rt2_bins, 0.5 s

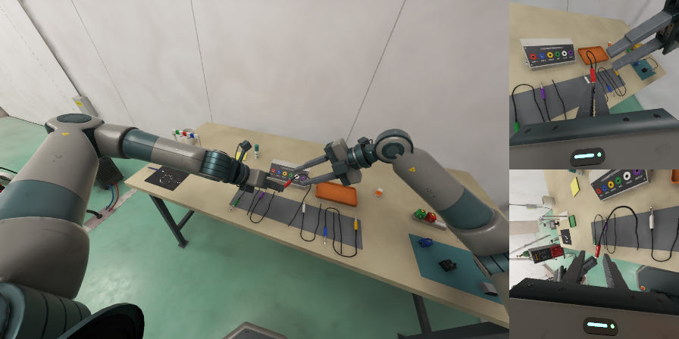R 593 -26 259, 13 72 -68, -33 -62 -71, 44. L 562 44 213, 45 -64 -62, -45 -76 46, 5. Camera 138 23 663, 73 19 -66, 25 -97 0

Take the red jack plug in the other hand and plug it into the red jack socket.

0 129 129 126 128 128 128 168 128 130 130 126 128 127 254
